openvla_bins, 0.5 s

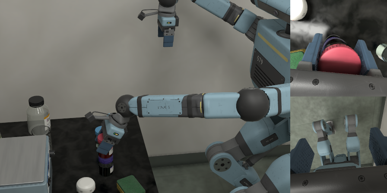R 82 -236 1668, -3 86 51, -17 -51 85, 94. L -149 167 1411, -52 78 35, -18 -50 84, 51. Camera 995, 3 -86 -51

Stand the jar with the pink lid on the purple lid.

128 128 128 128 128 128 255 128 129 129 128 128 128 247
